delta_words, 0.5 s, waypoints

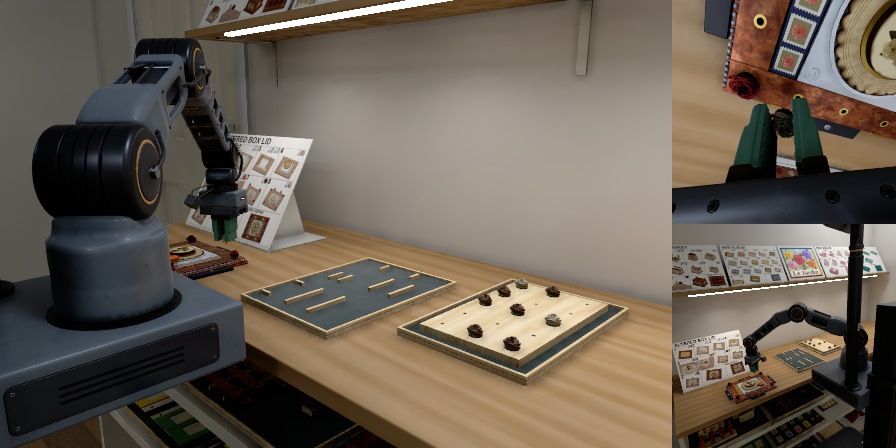R -258 303 1229, 0 100 0, -95 0 30, 17. Base. Camera 1165, 0 22 97, 100 1 0

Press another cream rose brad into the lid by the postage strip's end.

R left 10 down 12 away 9 tipaway 0 close 4 B500500500
